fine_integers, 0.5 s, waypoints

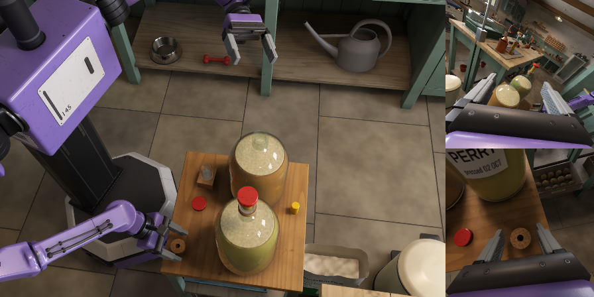R 494 -177 40, 60 17 -78, 28 -96 0, 66. L 521 245 400, 67 -73 -14, -66 -67 33, 94. Base. Camera 816 -420 1172, -27 44 -86, 89 46 -4
49411,-17667,3978,-28539,-4028,-10022,6600,52122,24515,39990,18856,-4695,14157,9400,0,0,0

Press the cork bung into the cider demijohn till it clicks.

49239,-17645,3967,-28538,-4032,-10020,2600,52104,24510,40013,18855,-4697,14160,9400,-1,0,0
